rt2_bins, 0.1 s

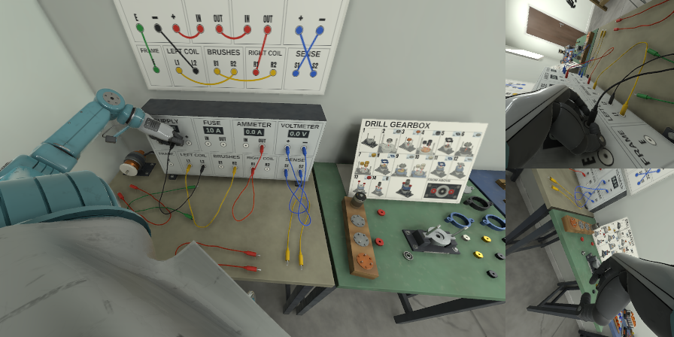R 374 -372 163, 30 -25 -92, 66 75 1, 11, tips 18 28 106, 17 66 108, 6 43 74. L 335 627 184, 41 21 -89, -45 89 0, 11, tips 20 -28 105, 18 -66 108, 6 -43 76. Base. Head 40 46. Camera 98 50 624, 53 45 -72, 64 -76 0

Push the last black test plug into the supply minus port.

0 128 128 128 128 128 128 225 128 128 128 128 128 128 128 128 128 126 127 130 128 128 128 212 128 128 128 128 128 128 128 128 128 128 128 128 128 128
